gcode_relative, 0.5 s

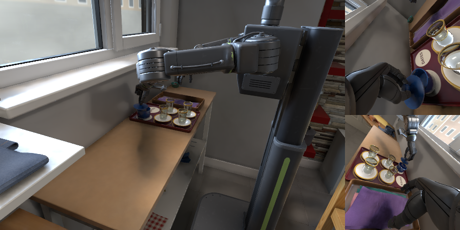R 436 -332 151, 0 0 -100, 57 82 0, 70, tips 13 -2 105, 20 80 106, 6 81 105, -8 34 55, -18 33 50. L 575 -19 110, 28 9 -96, -51 86 -6, 14, tips 13 -25 105, 20 -50 105, 5 -52 106, -9 -36 47, -18 -35 43. Base. Camera 107 874 514, 28 -86 -43, -94 -34 5

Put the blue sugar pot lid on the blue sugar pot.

T1 G91 G1 X0.0 Y0.0 Z0.0 A0.0 B0.0 C0.0 S69.6
T2 G91 G1 X-0.1 Y-18.4 Z-8.5 A0.0 B0.0 C0.0 S0.2
